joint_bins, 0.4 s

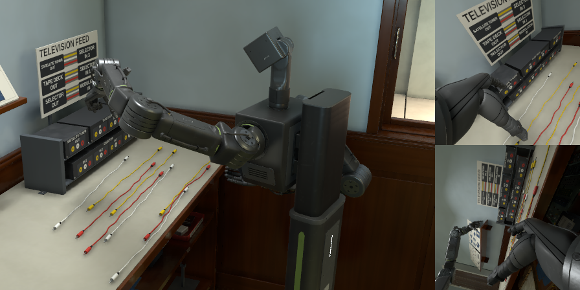R joints -48 10 7 126 131 -57 1, 245 -116 63, 2 86 50, 98 8 -18, 81, tips 13 -11 103, 18 89 104, 4 90 105, -10 90 102, -23 87 86. L joints 131 55 -113 93 107 -63 38, 562 234 306, -6 -28 -96, -100 8 5, 61, tips 13 11 103, 13 -89 104, 5 -36 62, -8 -34 55, -18 -33 50. Torso joints 632. Base. Camera -706 1554 892, 50 -79 -36, -84 -54 3

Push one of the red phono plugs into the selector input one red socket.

128 128 128 128 128 128 128 255 128 128 128 128 128 128 128 128 128 128 128 128 128 128 128 40 172 189 144 97 157 143 193 128 128 128 128 128 128 128 128 128 128 128 128 128 128 128 128 128 128 128
